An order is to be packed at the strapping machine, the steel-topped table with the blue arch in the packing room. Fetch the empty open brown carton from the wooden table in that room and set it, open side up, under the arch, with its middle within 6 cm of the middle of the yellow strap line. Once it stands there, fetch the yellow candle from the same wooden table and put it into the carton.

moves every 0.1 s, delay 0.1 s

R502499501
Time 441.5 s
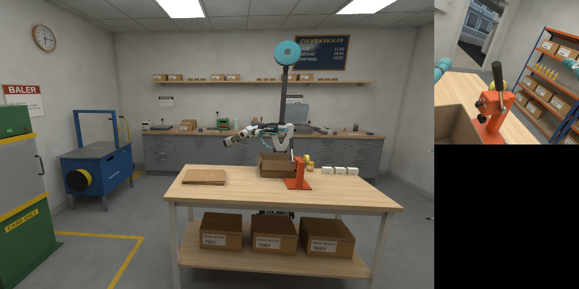C515 R626600689565507425424510435175t500404700i583548700m417548700e534639806

B497499500
B489495501
B477491502
B466486502
B457482503
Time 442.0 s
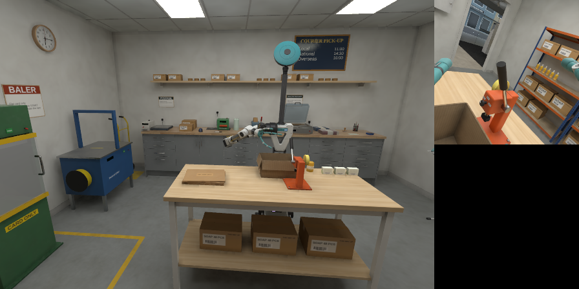C515 R625600698566507425425511435175t500404700i583548700m417548700e533640816

B450479504
R500499501 B445478504
B442477504
B441477504
B443478504
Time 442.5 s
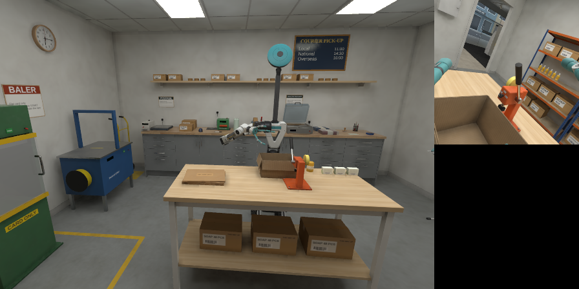C515 R617600729567507426426511434175t500404700i583548700m417548700e525640845

B447479504
B453481503
B461484502
B471489502
B482493501
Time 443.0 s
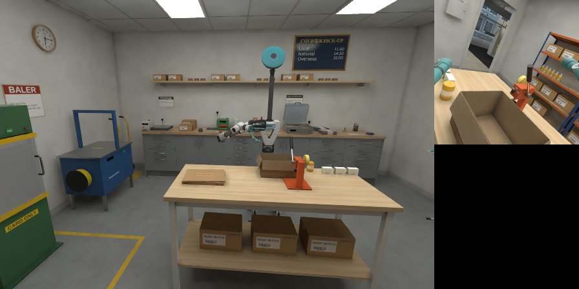C515 R612600755568507427427511433175t500404700i583548700m417548700e518639868

hold
hold
hold
hold
hold
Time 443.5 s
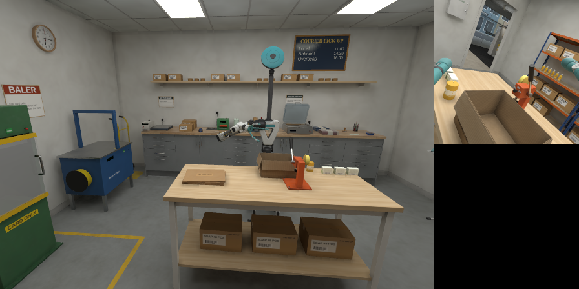C515 R613600755568507427427510433175t500404700i583548700m417548700e517639869

hold
hold
hold
hold
hold
R506500499501499503500t500505500i495497500m505497500
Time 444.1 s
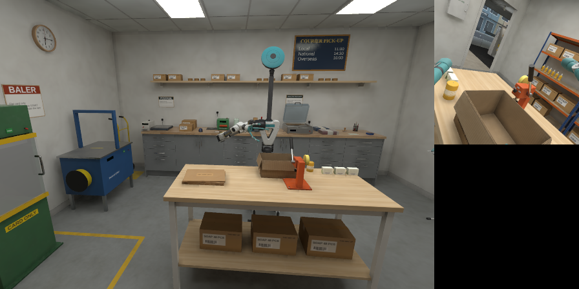C515 R612600756568507427427511433175t500404700i583548700m417548700e517639870

R510501496502498507500t500511500i491495500m509495500
R516503492503496512500t500512500i490494500m510494500
R519504490503496515500t500511500i491495500m509495500
R517504491503496515500t500511500i490495500m510495500e486443480
R513503493503497512500t500511500i490495500m510495500e493465482
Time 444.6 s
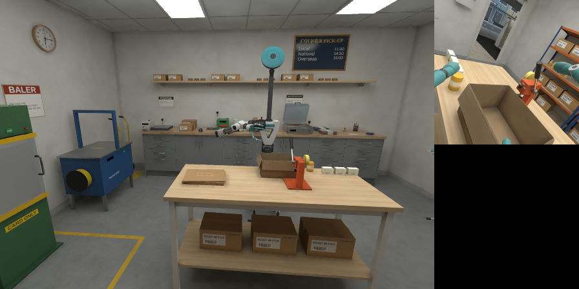C515 R617603753569520430429503430150t500419700i571541700m429541700e510617863

R511502494502498510500t500511500i491495500m509495500e500491477
R511501493502498509500t500511500i491494500m509494500e503507472
R514501492502497510500t500511500i491494500m509494500e506514463
R518503490504496514500t500511500i491494500m509494500
R522505488505495518500t500511500i490494500m510494500
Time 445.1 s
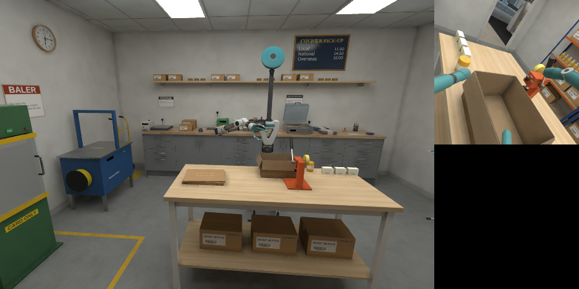C515 R621606750568533434432494427114t500437700i556532700m444532700e512619846

R525506487505495520500t500511500i490494500m510494500
R526506487505495521500t500512500i490494500m510494500
R525506488505495521500t500512500i490494500m510494500
R524507487505495522500t500512500i490494500m510494500
R523509487505495522500t500503499i496498499m504498499
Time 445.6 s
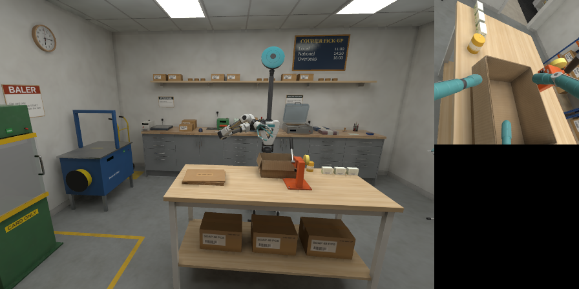C515 R631611744559558444442481420078t500456700i540523700m460523700e524617813

R522510488505495521500t500512498i485492498m515492498
R520510489505494521500t500502500i497499500m503499500
R518511489505494521500t500507499i492495499m508495499e529471465
R517513489505495521500t500496501i504502501m496502501
R515515489505495521500
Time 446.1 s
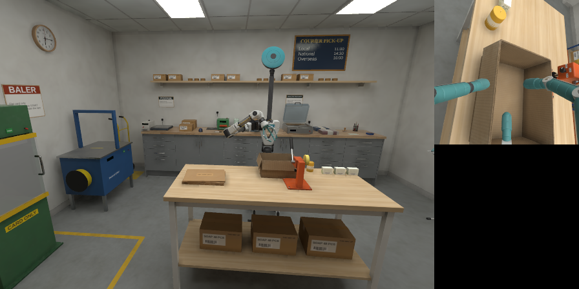C515 R638617738541579454458471414056t500465699i530517699m470517699e539605792

R513517489505495521500
R512518489505494521500
R510519489505494521500
R509520491504494521500e527479483
R507520491504495519500e525473487
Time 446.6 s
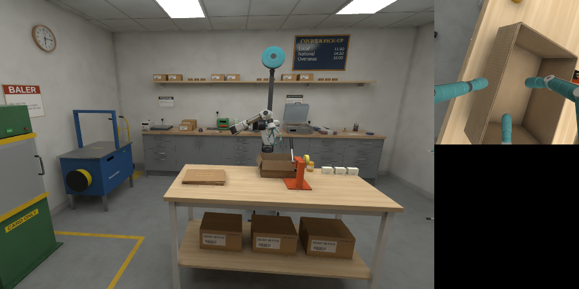C515 R642627734516592464476468408063t500462699i533519700m467519700e555596780

R505518492504496517500e520472491
R503514494503497513500e515479494
R502510496502498509500e511487496
R502505499501498505500e505495498
Re500498500
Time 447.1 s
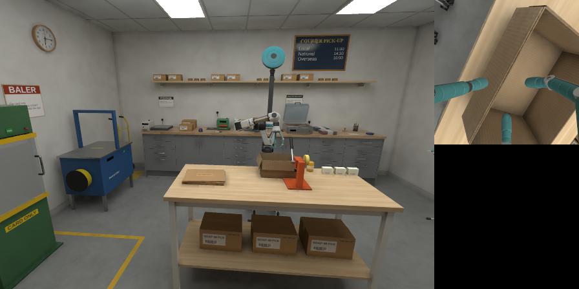C515 R642634731497595470488469406063t500462699i533519700m467519700e562587777

hold
hold
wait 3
R502499502
hold
hold
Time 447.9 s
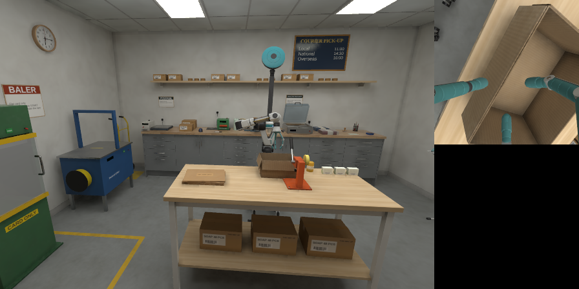C515 R642635731497595470489470405063t500462699i533519700m467519700e562587777

hold
R501507500
R500518499
R498532497499499501500
R496540496t500502500i499499500m501499500
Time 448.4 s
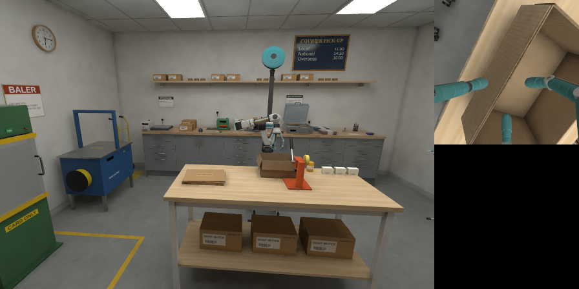C515 R642640730497595469490469405063t500462699i533519700m467519700e562590777

R497544497t500504499i494497499m506497499
R499541498500499500500t500502500i498499500m502499500
R501534500t500504499i495498499m505498499
R501525501t500500501i501501501m499501501
R501514501
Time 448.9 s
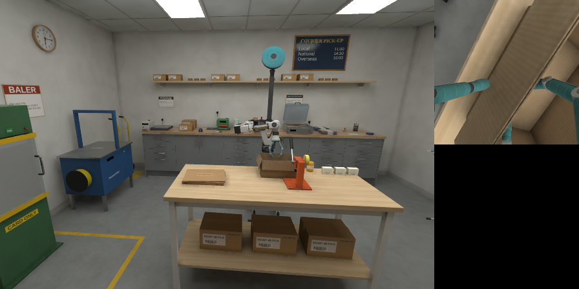C515 R641658729497595469491469405054t500466699i528517699m472517699e559599778

hold
Ri501500500m499500500
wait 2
Rt500506500i494497500m506497500
Rt500512500i489494500m511494500
Rt500513500i489494500m511494500
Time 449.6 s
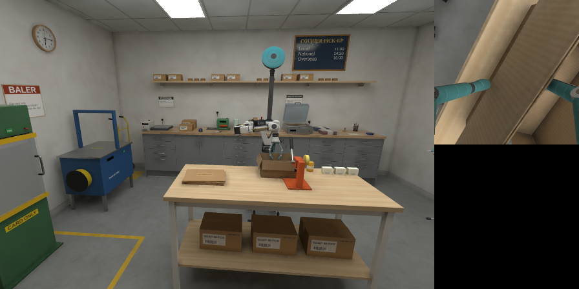C515 R641659729497595469491469405046t500471700i526515700m474515700e559600778

Rt500513500i489494500m511494500
Rt500502499i498499499m502499499
Rt500506497i493495497m507495497
R502493501t500506497i494495497m506495497
R502483501t500509498i492495498m508495498
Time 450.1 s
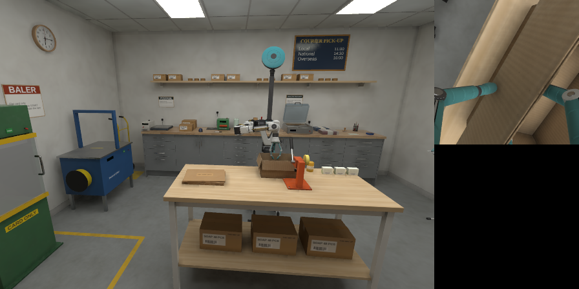C515 R641659729497595470491469405027t500477699i516510698m484510698e559600778

R501467502
R500452503499499500500m505496499
R498443510
R494442521499500500500e490465508
R488451535e482466515
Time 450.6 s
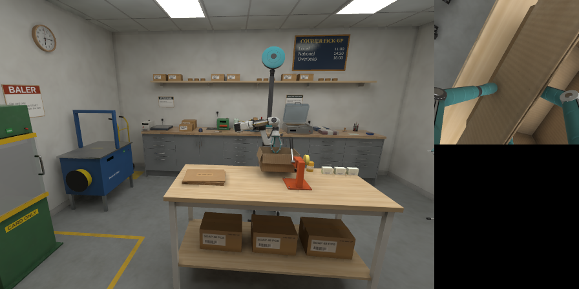C515 R640640732497595469492469405024t500478699i513510698m487510698e559589779

R482466548499501500500e474470521
R480480556500502500500e470473525
R479489558e470479526
R482493551e475488522
R487496539500501500500e481496516
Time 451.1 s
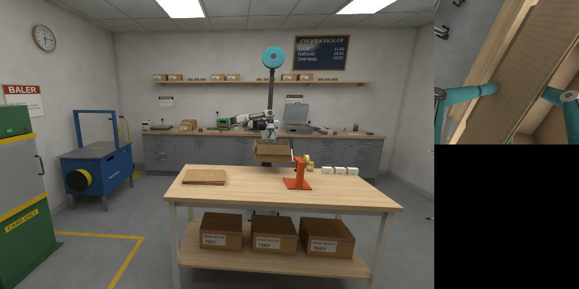C515 R631630755497595469490469406024t500478699i513510698m487510698e547577789

R493497525e488499510
R498498512
hold
R501499501
hold
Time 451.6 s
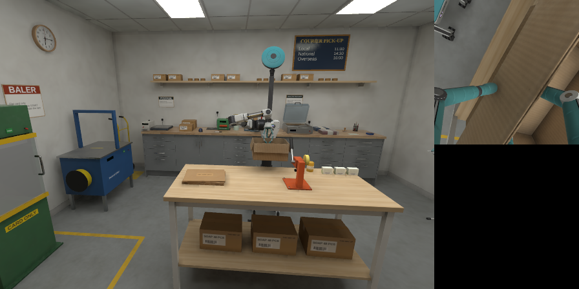C515 R629629761497595469489469406024t500478699i513510698m487510698e545577791

hold
B501499499
B502495497
R501498501 B504490494
B507484490
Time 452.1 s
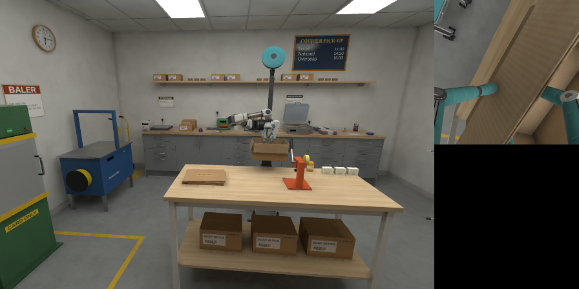C515 R627629760496595470488469406024t500478699i513510698m487510698e542577792

B509478486
B511473483
B513469480
B515464477
B517460474
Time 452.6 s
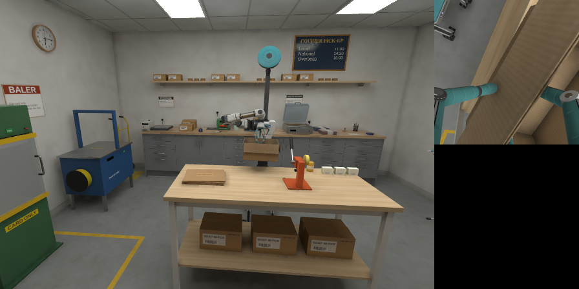C515 R603629759494595470482469407024t500478699i513510698m487510698e520577796

B518456471
B519452468
B521448466
B522445464
B523442463
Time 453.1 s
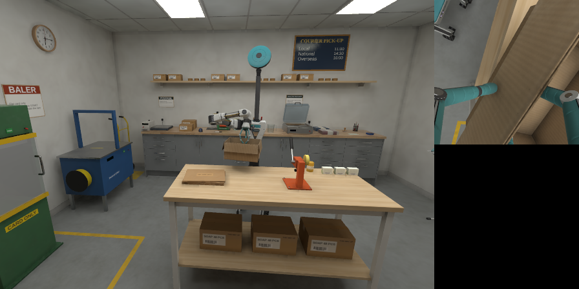C515 R561629759491595471470469410024t500478699i513510698m487510698e484577806

B524439461
B525436459
B526435458
B526434457
B526433457
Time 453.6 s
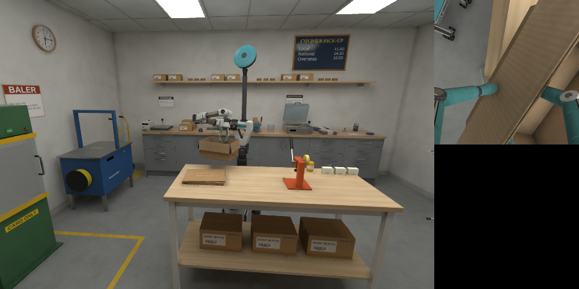C515 R509629768486595473456469416024t500478699i513510698m487510698e440577826

B527432457
B527433456
B526433456
B525434457
B525435458
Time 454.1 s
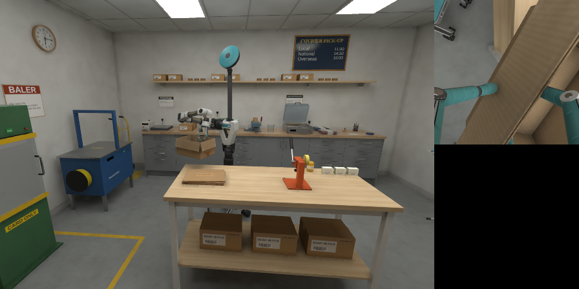C515 R455629786482595475443469424024t500478699i513510698m487510698e398577854

B525437459
B525439461
B524441462
B522444464
B520448466
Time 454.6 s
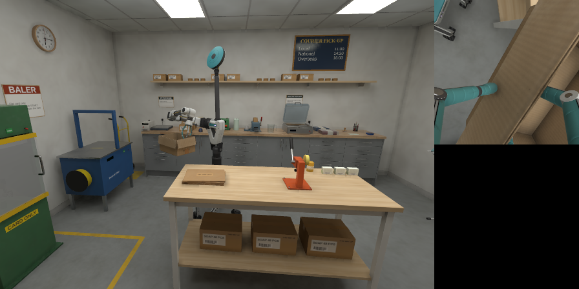C515 R411630809479595478432469434024t500478699i513510698m487510698e365577885

B519452469
B518456471
B517460474
B515464477
B513468479
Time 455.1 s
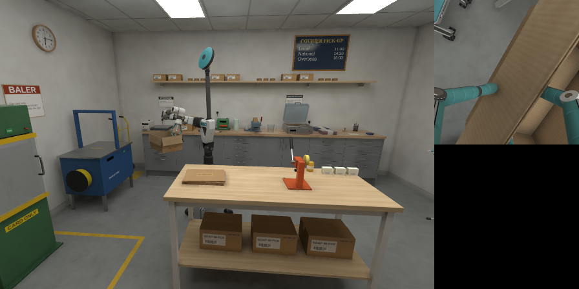C515 R384629828477595480426469441024t500478699i513510698m487510698e347577905

B511474482
B509479486
B507484490
B504489493
B502495497
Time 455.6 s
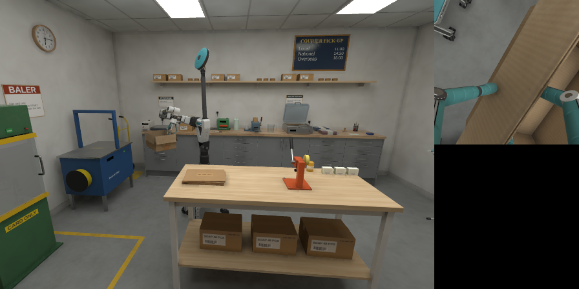C515 R369629840475595482422469445024t500478699i513510698m487510698e335577921

B504498498
B510496496
R501499499500500501500 B520491493
B530485489
B539481485
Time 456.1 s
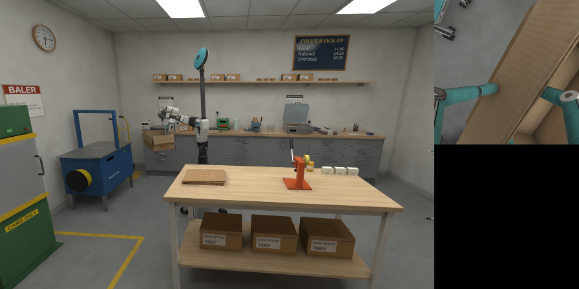C515 R360629840474595483421469447024t500478699i513510698m487510698e327577924

B546477483
B552475481
B556474479
B559473478
B559473478
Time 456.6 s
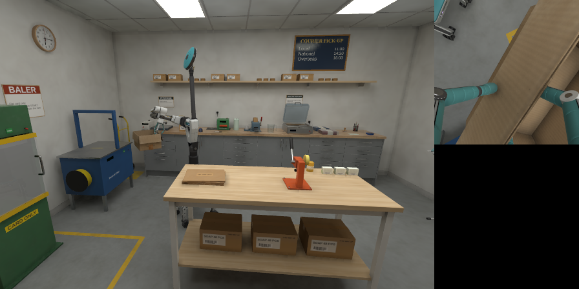C515 R324629845473595485417469453024t500478699i513510698m487510698e298577930

B557473479
B554474480
R503498499 B550476481
B544480483
B536484487
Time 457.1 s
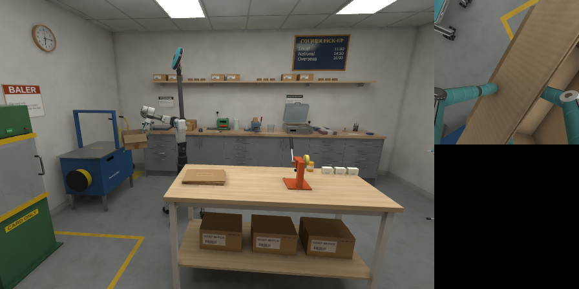C515 R289630851473595487414469459024t500478699i513510698m487510698e270577937

B526488490
B517492493
B508496497
B509499498
B521501494
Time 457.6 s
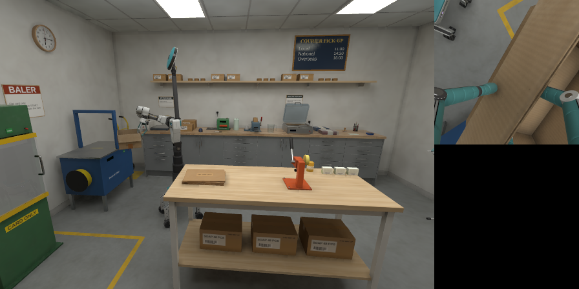C515 R279629853472595487413469461024t500478699i513510698m487510698e261576938

B536501489
B547501486
B552501484
B551501485
B543501488
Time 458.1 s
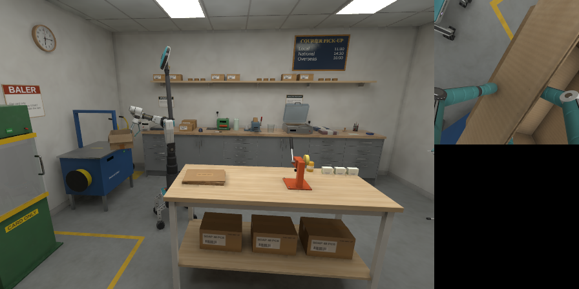C515 R254630847471595489411469466024t500478699i513510698m487510698e242577935

B529501491
B513500496
hold
hold
hold
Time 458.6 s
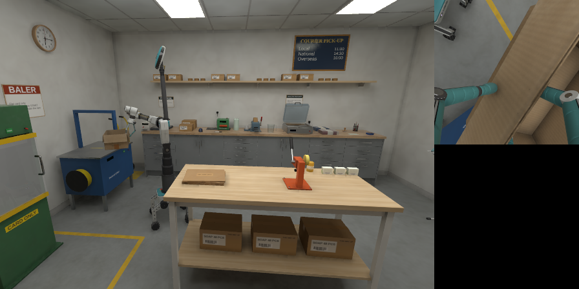C515 R248629846471595489411469467024t500478699i513510698m487510698e236577934

hold
hold
hold
hold
B504500499
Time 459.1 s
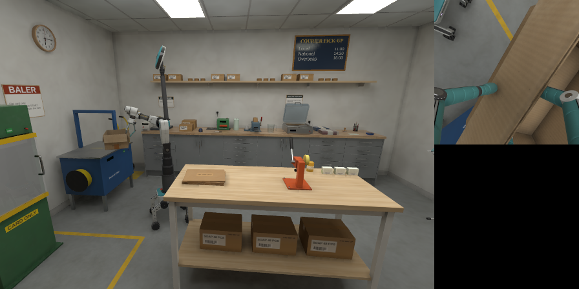C515 R247629846471595489411469467024t500478699i513510698m487510698e236577934

B511500497
B519501495
B527501493
B534502491
B541502489
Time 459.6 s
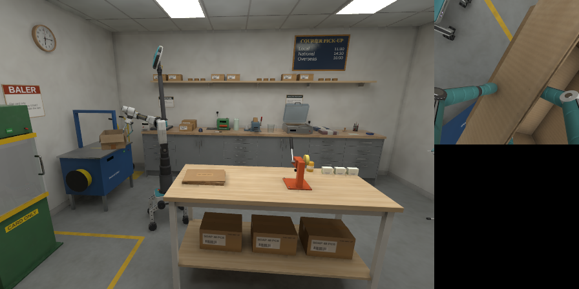C515 R236629844471595490410469469024t500478699i513510698m487510698e227577932

B548502488
B554502487
B559502485
B562502484
B566502483
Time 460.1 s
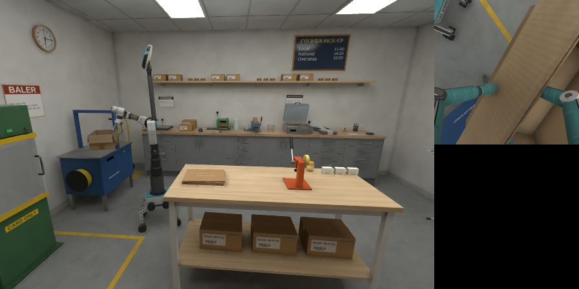C515 R207629839470595491409469474024t500478699i513510698m487510698e202577928

B568502482
B569502482
B569503482
B569503482
B568502482
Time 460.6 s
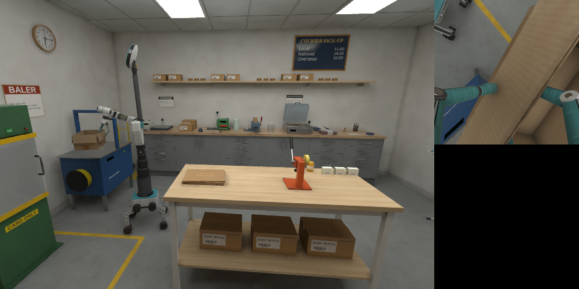C515 R169629836470595493407469480024t500478699i513510698m487510698e171577925

B565502483
B561502484
B557502486
B552502487
B546502488
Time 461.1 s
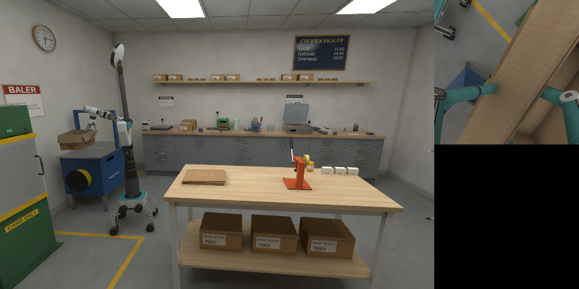C515 R137630835470595495406469486024t500478699i513510698m487510698e144577924

B540502490
B533501492
B525501493
B516501495
B508500498
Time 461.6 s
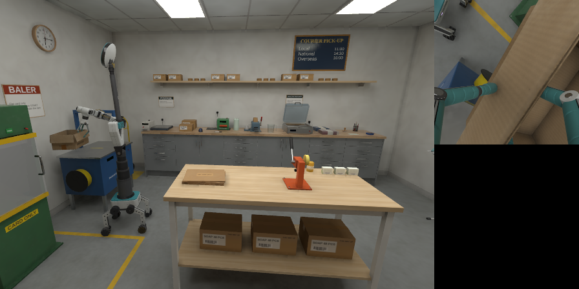C515 R120630835470595496405469489024t500478699i513510698m487510698e130577924

hold
hold
hold
hold
R497502506500504501500
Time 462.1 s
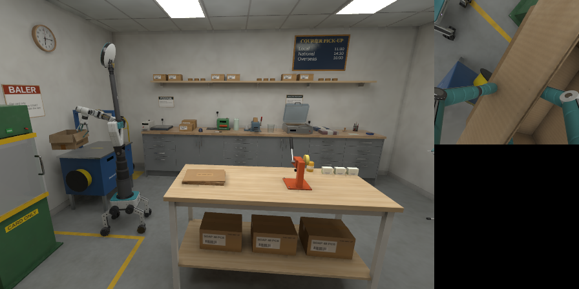C515 R120629835469595496406469489024t500478699i513510698m487510698e130577924

R492505514500508501500
R485509526500513501500
R480512534500517501500
R476515540500520501500
R475516542500522501500
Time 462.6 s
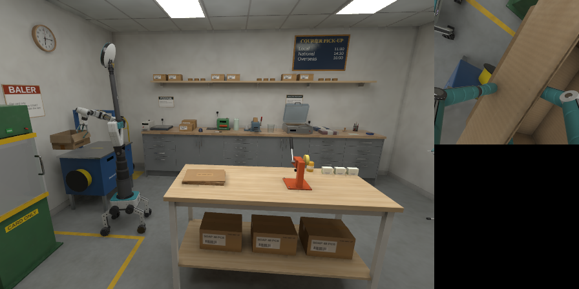C515 R113634848469595502405469508024t500478699i513510698m487510698e134581933

R474516544500523501500
R474517544500523501500
R473516544501523501500
R473516543501523501500e517509523
R473516543501522501500
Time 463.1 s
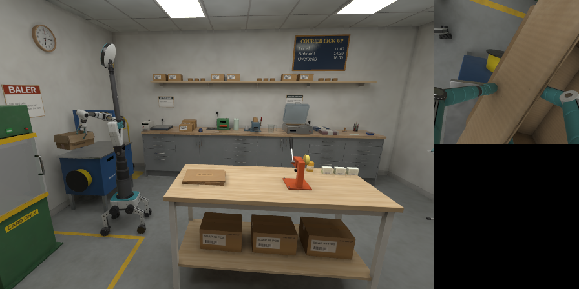C515 R101643869472595513414469541024t500478699i513510698m487510698e141587944

R473516543500522501500
R473516544500522501500
R473516544500523501500
R473516544501523501500
R473516544501523501500
